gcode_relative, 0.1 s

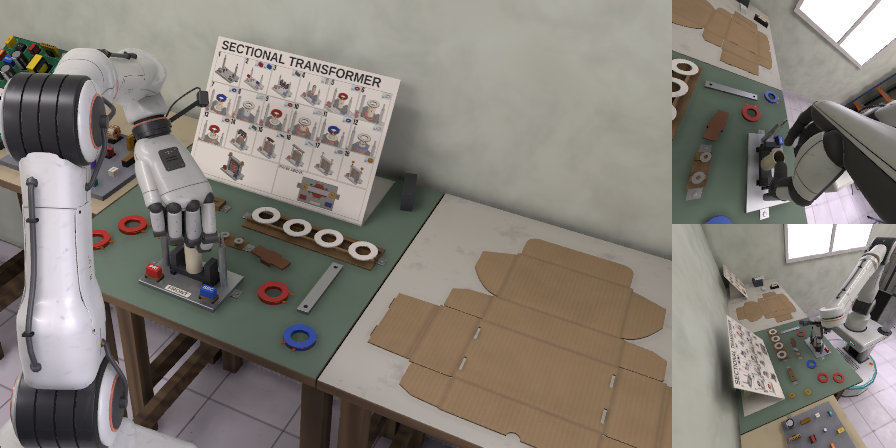R 478 58 88, -1 0 -100, -59 -81 0, 19, tips 24 38 155, 24 95 157, 9 62 105, -14 58 93, -31 56 84. Base. Camera -444 -493 899, 77 24 -58, 33 -94 5

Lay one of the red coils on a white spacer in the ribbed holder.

G91 G1 X-0.1 Y0.0 Z3.2 A0.0 B0.0 C0.0 S19.0
